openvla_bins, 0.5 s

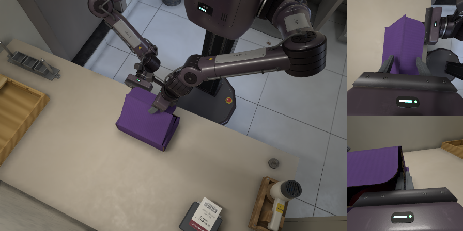R -191 -48 1048, -44 88 -17, -89 -41 17, 2. L -71 -46 963, -45 27 85, 41 -78 46, 63. Base. Camera 1048, 3 -40 -92

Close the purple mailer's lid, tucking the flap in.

128 128 127 127 127 127 38 128 128 128 129 129 128 144 128 128 128
